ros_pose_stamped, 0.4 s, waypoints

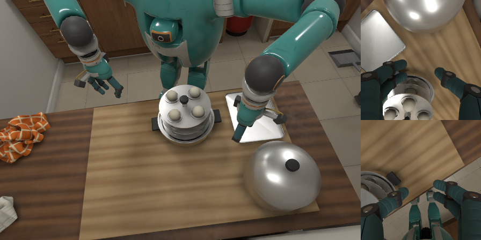R 494 -39 246, 1 -1 -100, -10 -100 1, 41, tips 0 -29 145, 12 28 146, -12 28 147. L 486 408 245, 0 0 -100, 98 -19 0, 46, tips 0 32 146, 12 -31 147, -12 -31 146. Base. Camera 803 383 805, -44 -24 -86, -37 93 -7
right_pose: {position: {x: 0.4938, y: -0.0386, z: 0.2464}, orientation: {x: 0.999, y: -0.048, z: 0.003, w: 0.003}}
right_gripper: {position: 0.0405}
right_thumb: {thumb_x: 0.0000, thumb_y: -0.0293, thumb_z: 0.1455}
right_index: {index_x: 0.0115, index_y: 0.0283, index_z: 0.1463}
right_middle: {middle_x: -0.0115, middle_y: 0.0283, middle_z: 0.1467}
left_pose: {position: {x: 0.4863, y: 0.4084, z: 0.2447}, orientation: {x: -0.770, y: -0.638, z: -0.003, w: 0.001}}
left_gripper: {position: 0.0457}
left_thumb: {thumb_x: 0.0000, thumb_y: 0.0318, thumb_z: 0.1455}
left_index: {index_x: 0.0115, index_y: -0.0311, index_z: 0.1471}
left_middle: {middle_x: -0.0115, middle_y: -0.0308, middle_z: 0.1465}
base: {forward: 0.0000, left: 0.0000, turn_left: 0.000}

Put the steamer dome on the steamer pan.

right_pose: {position: {x: 0.4938, y: -0.0385, z: 0.2464}, orientation: {x: 0.999, y: -0.048, z: 0.003, w: 0.003}}
right_thumb: {thumb_x: 0.0000, thumb_y: -0.0297, thumb_z: 0.1454}
right_index: {index_x: 0.0115, index_y: 0.0284, index_z: 0.1462}
right_middle: {middle_x: -0.0115, middle_y: 0.0289, middle_z: 0.1467}
left_pose: {position: {x: 0.5279, y: 0.5623, z: 0.2358}, orientation: {x: -0.770, y: -0.638, z: -0.002, w: 0.001}}
left_gripper: {position: 0.0472}
left_thumb: {thumb_x: 0.0000, thumb_y: 0.0324, thumb_z: 0.1455}
left_index: {index_x: 0.0115, index_y: -0.0313, index_z: 0.1470}
left_middle: {middle_x: -0.0115, middle_y: -0.0310, middle_z: 0.1464}
base: {forward: 0.0000, left: 0.0002, turn_left: -0.001}
